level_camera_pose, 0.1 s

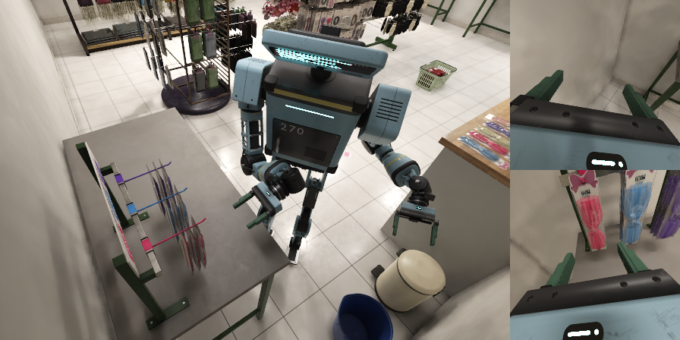R 2 765 491, -81 28 -52, -55 -2 84, 79. L 619 854 477, -35 28 -89, -89 19 41, 110. Base. Camera 996, 4 74 67, 100 -5 0
R500691373419528448445498584079 L655714369465528411411519541110 B500500500

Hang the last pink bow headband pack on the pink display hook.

done
